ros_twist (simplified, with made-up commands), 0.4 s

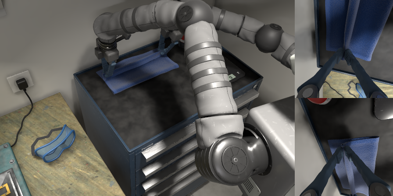R 702 99 48, 26 13 -96, -94 -20 -28, 5. L 644 370 49, 16 3 -99, -97 -20 -16, 4. Camera -208 544 847, 62 -26 -74, -36 -93 2

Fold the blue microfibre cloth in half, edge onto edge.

right_twist: {linear: {x: 0.002, y: 0.002, z: -0.002}, angular: {x: 0.00, y: 0.00, z: 0.00}}
right_gripper: {position: 0.007}
left_twist: {linear: {x: 0.001, y: 0.000, z: -0.001}, angular: {x: 0.01, y: -0.01, z: 0.00}}
left_gripper: {position: 0.000}
